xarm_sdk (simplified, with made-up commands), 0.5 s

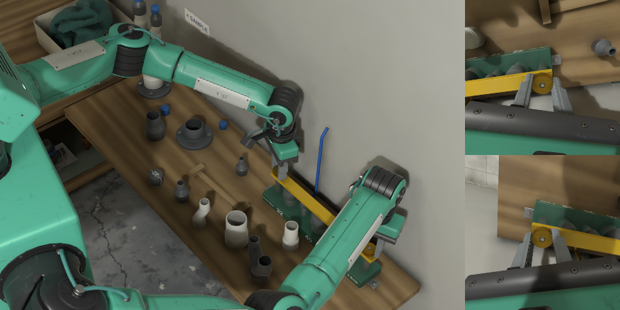R 754 -133 865, 0 1 -100, -56 83 0, 29. L 696 165 864, 0 -1 -100, 14 99 -1, 29. Base. Camera 49 -854 2190, 31 61 -73, 89 -46 -1
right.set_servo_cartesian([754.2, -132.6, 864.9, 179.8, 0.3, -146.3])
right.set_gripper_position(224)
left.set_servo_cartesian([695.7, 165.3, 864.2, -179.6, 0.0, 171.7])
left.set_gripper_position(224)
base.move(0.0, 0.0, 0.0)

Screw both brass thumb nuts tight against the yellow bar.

right.set_servo_cartesian([754.4, -131.7, 865.5, 180.3, 0.7, -105.8])
right.set_gripper_position(389)
left.set_servo_cartesian([695.3, 164.9, 865.0, -179.6, -0.1, 212.4])
left.set_gripper_position(395)
base.move(0.0, -0.1, 0.0)
